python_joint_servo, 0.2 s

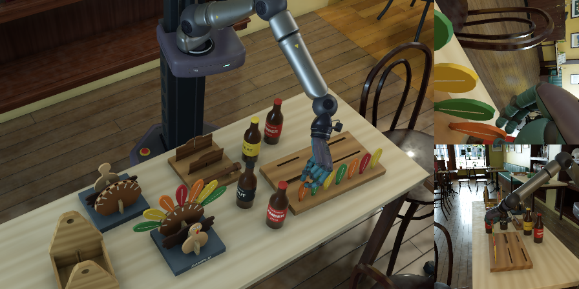R joints -31 56 -12 69 -57 37 46, 719 151 120, 12 -60 -79, 98 18 0, 12, tips 15 34 124, 24 60 125, 6 60 125, -10 40 66, -21 39 59. Torso joints 621. Base. Camera 1608 -523 1401, -63 26 -73, 33 94 5
arm.servo_j([-0.548, 0.983, -0.206, 1.204, -0.996, 0.650, 0.796])
arm.gripper.move(0.012)
arm.move_thumb(0.015, 0.034, 0.124)
arm.move_index(0.024, 0.060, 0.125)
arm.move_middle(0.006, 0.060, 0.125)
arm.move_ring(-0.010, 0.040, 0.066)
arm.move_little(-0.021, 0.039, 0.059)
torso.move(0.621)
base.move(0.000, 0.000, 0.000)

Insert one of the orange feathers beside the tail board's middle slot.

arm.servo_j([-0.563, 1.031, -0.232, 1.205, -1.014, 0.619, 0.852])
arm.gripper.move(0.003)
arm.move_thumb(0.015, 0.038, 0.124)
arm.move_index(0.024, 0.055, 0.125)
arm.move_middle(0.006, 0.055, 0.125)
